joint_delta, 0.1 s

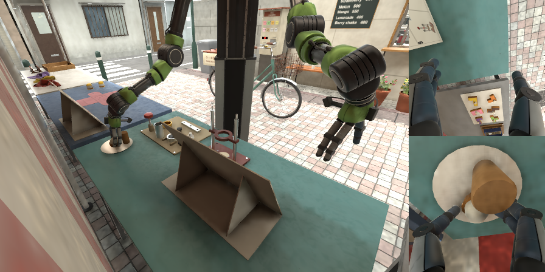R joints 41 16 52 -46 -65 -62, 410 -601 831, 18 -17 -97, 70 72 0, 60, tips 0 -39 145, 12 38 146, -12 38 146. L joints 4 42 46 -35 -108 -64, 660 323 1033, 0 0 -100, -58 82 0, 126, tips 0 75 145, 12 -74 147, -12 -74 147. Torso joints 821. Base. Camera 1168 19 1358, -84 -15 -52, -16 99 -4

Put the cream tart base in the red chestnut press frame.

R500501495498503503501t500499500i500501500m500501500 B500500500
